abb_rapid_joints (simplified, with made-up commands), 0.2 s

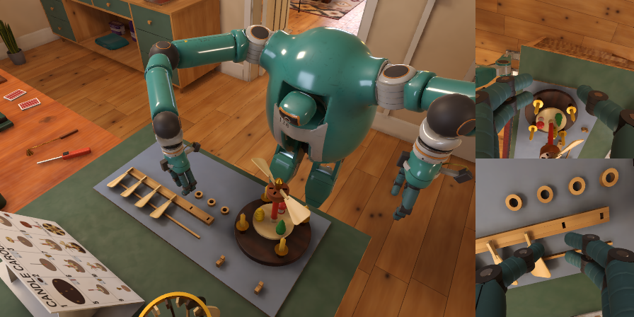R joints 94 57 -80 88 97 -80 -29, 524 -183 117, -2 5 -100, 19 98 5, 22, tips 0 -20 146, 12 19 146, -12 19 147. L joints 92 96 -57 110 -69 102 49, 392 365 306, 0 0 -100, 99 17 0, 50, tips 0 34 145, 12 -33 147, -12 -33 147. Torso joints 466. Base. Camera 946 321 850, -59 -41 -69, -58 81 0
T_ROB_R: MoveAbsJ [93.5,56.8,-79.6,87.9,97.0,-80.1,-28.9], v10, fine, tool0;
T_ROB_R: g_MoveTo 22.4;
T_ROB_R: Set_thumb [0.0,-20.5,145.7];
T_ROB_R: Set_index [11.5,19.0,146.4];
T_ROB_R: Set_middle [-11.5,19.0,146.7];
T_ROB_L: MoveAbsJ [92.5,96.1,-57.2,109.8,-69.3,102.2,49.4], v10, fine, tool0;
T_ROB_L: g_MoveTo 49.6;
T_ROB_L: Set_thumb [0.0,34.0,145.2];
T_ROB_L: Set_index [11.5,-32.7,146.5];
T_ROB_L: Set_middle [-11.5,-32.7,146.6];
Set_torso [466.0];
Set_base [0.0,0.0,0.0];

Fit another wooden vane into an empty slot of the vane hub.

T_ROB_R: MoveAbsJ [90.6,56.9,-79.8,83.3,95.5,-80.1,-48.8], v300, fine, tool0;
T_ROB_R: Set_thumb [0.0,-20.4,145.7];
T_ROB_R: Set_index [11.5,18.6,146.4];
T_ROB_R: Set_middle [-11.5,19.5,146.0];
T_ROB_L: MoveAbsJ [92.4,96.1,-57.3,109.8,-69.4,102.2,49.3], v10, fine, tool0;
T_ROB_L: g_MoveTo 50.3;
T_ROB_L: Set_thumb [0.0,34.3,145.2];
T_ROB_L: Set_index [11.5,-33.3,146.5];
T_ROB_L: Set_middle [-11.5,-33.3,146.6];
Set_base [0.0,-0.2,0.0];
